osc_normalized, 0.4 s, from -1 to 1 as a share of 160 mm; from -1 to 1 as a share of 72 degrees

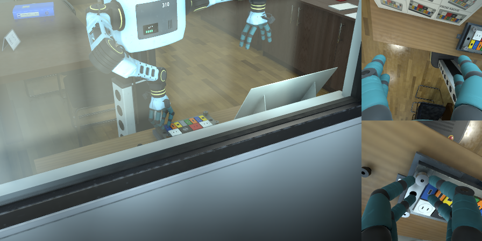R 257 -93 64, 9 2 -100, -23 97 0, 20, tips 19 -18 131, 19 18 131, -19 18 131, -19 -18 131. L 322 361 337, 0 0 -100, 0 -100 0, 112, tips 19 66 131, 19 -66 131, -19 -66 131, -19 66 131. Base. Camera 1537 -896 966, -71 49 -51, 59 81 -3

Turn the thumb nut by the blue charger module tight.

[0.000, -0.021, -0.005, -0.002, 0.002, -0.197, 0.95, 0.000, 0.010, 0.000, 0.000, -0.027, -0.008, 0.000, -0.036, -0.006, 0.000, 0.036, -0.006, 0.000, 0.000, 0.000, 0.000, 0.000, 0.000, -1.00, 0.000, 0.000, 0.000, 0.000, 0.000, 0.000, 0.000, 0.000, 0.000, 0.000, 0.000, 0.000, 0.000, 0.000, 0.000]
